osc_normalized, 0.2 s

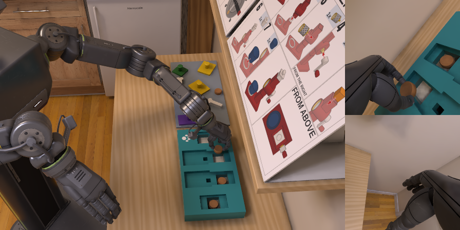R 545 -165 414, 0 0 -100, 100 0 0, 81, tips 13 -10 103, 18 89 104, 3 90 105, -11 90 102, -24 88 86. L 638 309 84, -1 0 -100, -94 -34 1, 14, tips 12 -20 104, 13 -57 105, 5 -37 56, -8 -35 50, -18 -34 45. Base. Camera 857 -400 1093, -32 57 -76, 87 49 0

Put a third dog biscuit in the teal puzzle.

[0.000, 0.000, 0.000, 0.000, 0.000, 0.000, -1.00, 0.000, 0.000, 0.000, 0.000, 0.000, 0.000, 0.000, 0.000, 0.000, 0.000, 0.000, 0.000, 0.000, 0.000, 0.000, 0.012, -0.008, -0.036, 0.000, 0.000, -0.004, 1.00, 0.000, 0.000, 0.000, 0.000, 0.000, 0.000, 0.000, 0.000, 0.000, 0.000, 0.000, 0.000, 0.000, 0.000, 0.000, 0.000, 0.000, 0.000]
